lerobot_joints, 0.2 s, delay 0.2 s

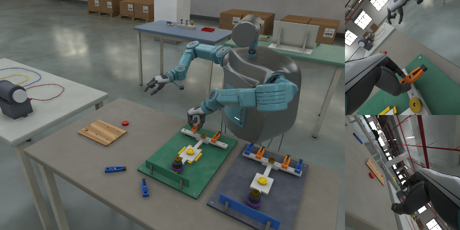R joints 72 81 -83 134 -16 -45 78, 535 -292 107, 70 -8 -71, 68 37 63, 29, tips 15 17 124, 15 77 125, 6 44 74. L joints 127 41 -125 134 59 -37 56, 408 77 66, 0 -1 -100, -61 79 0, 8, tips 15 -30 124, 15 -61 125, 7 -45 63. Torso joints 240. Base. Camera 876 1013 748, -30 -81 -51, -94 34 2
{"right_j1.pos": 71.6, "right_j2.pos": 81.0, "right_j3.pos": -83.3, "right_j4.pos": 134.1, "right_j5.pos": -16.2, "right_j6.pos": -44.7, "right_j7.pos": 78.5, "right_grip.pos": 30, "right_thumb_x.pos": 14.7, "right_thumb_y.pos": 16.6, "right_thumb_z.pos": 124.2, "right_index_x.pos": 15.3, "right_index_y.pos": 77.0, "right_index_z.pos": 125.4, "right_middle_x.pos": 6.2, "right_middle_y.pos": 43.6, "right_middle_z.pos": 74.0, "left_j1.pos": 126.8, "left_j2.pos": 40.9, "left_j3.pos": -125.0, "left_j4.pos": 133.9, "left_j5.pos": 59.3, "left_j6.pos": -36.9, "left_j7.pos": 56.2, "left_grip.pos": 8, "left_thumb_x.pos": 15.4, "left_thumb_y.pos": -30.4, "left_thumb_z.pos": 124.0, "left_index_x.pos": 15.4, "left_index_y.pos": -61.3, "left_index_z.pos": 125.3, "left_middle_x.pos": 6.9, "left_middle_y.pos": -44.7, "left_middle_z.pos": 62.9, "t1.pos": 239.6, "forward.pos": 0.0, "left.pos": 0.0, "turn_left.pos": 0.0}

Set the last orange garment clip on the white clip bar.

{"right_j1.pos": 71.5, "right_j2.pos": 81.0, "right_j3.pos": -83.3, "right_j4.pos": 134.1, "right_j5.pos": -16.3, "right_j6.pos": -44.7, "right_j7.pos": 78.5, "right_grip.pos": 30, "right_thumb_x.pos": 14.9, "right_thumb_y.pos": 17.4, "right_thumb_z.pos": 124.2, "right_index_x.pos": 14.9, "right_index_y.pos": 77.4, "right_index_z.pos": 125.5, "right_middle_x.pos": 6.2, "right_middle_y.pos": 43.6, "right_middle_z.pos": 73.2, "left_j1.pos": 126.2, "left_j2.pos": 40.9, "left_j3.pos": -125.3, "left_j4.pos": 132.7, "left_j5.pos": 60.5, "left_j6.pos": -35.7, "left_j7.pos": 55.4, "left_grip.pos": 0, "left_thumb_x.pos": 18.0, "left_thumb_y.pos": -51.4, "left_thumb_z.pos": 116.9, "left_index_x.pos": 18.9, "left_index_y.pos": -41.9, "left_index_z.pos": 117.7, "left_middle_x.pos": 6.8, "left_middle_y.pos": -44.7, "left_middle_z.pos": 62.8, "t1.pos": 239.6, "forward.pos": 0.0, "left.pos": 0.0, "turn_left.pos": 0.0}
